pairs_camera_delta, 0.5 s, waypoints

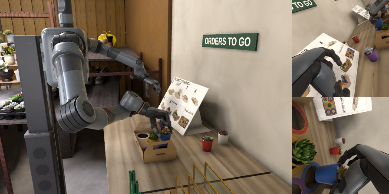R 93 163 997, 42 87 -25, 84 -26 48, 30, tips 16 13 124, 26 75 125, 6 45 64, -13 42 57. L 56 -7 1444, 20 98 2, -72 13 68, 39, tips 17 -9 116, 27 -84 117, 6 -43 74, -13 -40 67. Base. Camera 540, -1 -96 -26

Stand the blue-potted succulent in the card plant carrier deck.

R: position x=-1 y=+6 z=+0 rotation rx=-0.5 ry=+0.7 rz=+0.4 grip=-15 thumb thumb_x=+2 thumb_y=+13 thumb_z=-1 index index_x=-1 index_y=-12 index_z=-2 middle middle_x=+0 middle_y=+0 middle_z=+0 ring ring_x=+0 ring_y=-1 ring_z=+0 | L: position x=+0 y=+0 z=+0 grip=-1 thumb thumb_x=+0 thumb_y=+0 thumb_z=+0 index index_x=+0 index_y=+0 index_z=+0 middle middle_x=+0 middle_y=+0 middle_z=+0 ring ring_x=+0 ring_y=+0 ring_z=+0 | base forward=+0 left=+0 turn_left=+0.0
